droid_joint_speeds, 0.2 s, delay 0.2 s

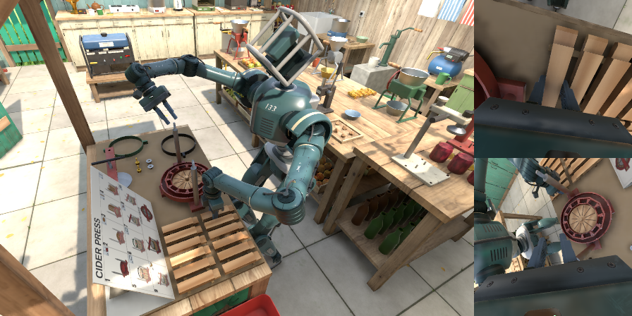R joints 108 32 -96 68 -35 98 -29, 474 -108 333, -41 52 -75, 82 -15 -55, 27. L joints 81 45 -101 111 -102 76 -113, 407 173 31, 0 0 -100, 1 100 0, 29. Torso joints 380. Base. Camera 621 760 846, -36 -68 -64, -90 43 5

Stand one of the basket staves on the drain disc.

[0.00, 0.00, 0.00, 0.00, 0.00, 0.00, 0.00, 0.76, 0.16, -0.01, 0.13, 0.43, -0.03, 0.26, 1.00, 0.82, 0.000, 0.000, 0.000, 0.00]
